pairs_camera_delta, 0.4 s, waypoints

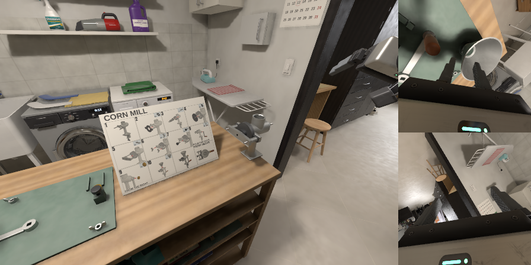R 396 -128 375, 21 -5 98, -86 -49 16, 110. L -662 204 380, -39 65 65, -79 -60 12, 39. Base. Head 14 32. Camera 1353, 0 -85 -53

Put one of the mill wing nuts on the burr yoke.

R: position x=+0 y=+0 z=+0 | L: position x=-5 y=+19 z=+15 rotation rx=+0.1 ry=-0.1 rz=+0.1 | base forward=+0 left=+0 turn_left=+0.0 | head pan=-0.1 tilt=+0.0
